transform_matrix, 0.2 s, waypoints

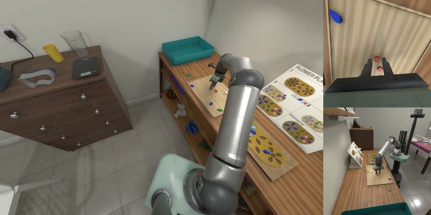R 718 40 37, 0 0 -100, 90 -44 0, 29. Base. Camera -1 177 641, 52 21 -82, 38 -93 0
matrix: 0.440 0.898 -0.002 0.718 0.898 -0.440 -0.003 0.040 -0.003 0.000 -1.000 0.037; gripper: 0.029
base: 0.000 0.000 0.000

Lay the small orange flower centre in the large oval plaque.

matrix: 0.440 0.898 0.003 0.718 0.898 -0.440 -0.004 0.039 -0.002 0.004 -1.000 0.036
